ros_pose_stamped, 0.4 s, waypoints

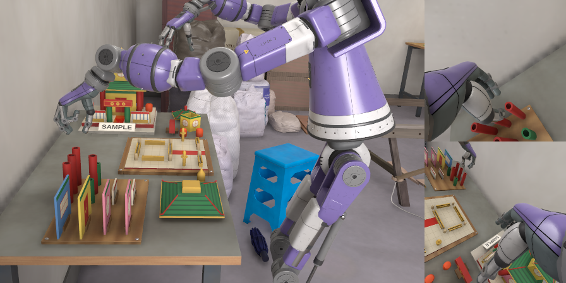R 495 -319 1114, 0 1 -100, 77 64 0, 96, tips 15 -12 123, 21 106 124, 4 106 125, -13 107 122. L 679 223 956, -1 0 -100, -99 -16 1, 27, tips 15 -26 124, 23 -68 125, 6 -69 125, -10 -40 65. Base. Camera 224 1347 1346, 7 -94 -33, -99 -9 5
right_pose: {position: {x: 0.4950, y: -0.3192, z: 1.1137}, orientation: {x: -0.425, y: -0.905, z: -0.003, w: 0.002}}
right_gripper: {position: 0.0960}
right_thumb: {thumb_x: 0.0150, thumb_y: -0.0121, thumb_z: 0.1231}
right_index: {index_x: 0.0211, index_y: 0.1057, index_z: 0.1242}
right_middle: {middle_x: 0.0040, middle_y: 0.1064, middle_z: 0.1253}
right_ring: {ring_x: -0.0125, ring_y: 0.1068, ring_z: 0.1216}
left_pose: {position: {x: 0.6790, y: 0.2233, z: 0.9561}, orientation: {x: 0.763, y: -0.646, z: -0.003, w: 0.004}}
left_gripper: {position: 0.0274}
left_thumb: {thumb_x: 0.0154, thumb_y: -0.0259, thumb_z: 0.1236}
left_index: {index_x: 0.0232, index_y: -0.0675, index_z: 0.1248}
left_middle: {middle_x: 0.0060, middle_y: -0.0692, middle_z: 0.1249}
left_ring: {ring_x: -0.0098, ring_y: -0.0402, ring_z: 0.0651}
base: {forward: 0.0000, left: 0.0000, turn_left: 0.000}

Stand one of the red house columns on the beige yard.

right_pose: {position: {x: 0.4949, y: -0.3192, z: 1.1083}, orientation: {x: -0.424, y: -0.906, z: -0.003, w: -0.001}}
right_thumb: {thumb_x: 0.0149, thumb_y: -0.0120, thumb_z: 0.1231}
right_index: {index_x: 0.0211, index_y: 0.1056, index_z: 0.1243}
right_middle: {middle_x: 0.0039, middle_y: 0.1063, middle_z: 0.1253}
right_ring: {ring_x: -0.0126, ring_y: 0.1067, ring_z: 0.1216}
left_pose: {position: {x: 0.6837, y: 0.2216, z: 0.9216}, orientation: {x: 0.766, y: -0.643, z: 0.001, w: 0.002}}
left_gripper: {position: 0.0324}
left_thumb: {thumb_x: 0.0153, thumb_y: -0.0225, thumb_z: 0.1245}
left_index: {index_x: 0.0235, index_y: -0.0708, index_z: 0.1248}
left_middle: {middle_x: 0.0060, middle_y: -0.0701, middle_z: 0.1253}
left_ring: {ring_x: -0.0098, ring_y: -0.0402, ring_z: 0.0654}
base: {forward: -0.0003, left: 0.0001, turn_left: 0.000}
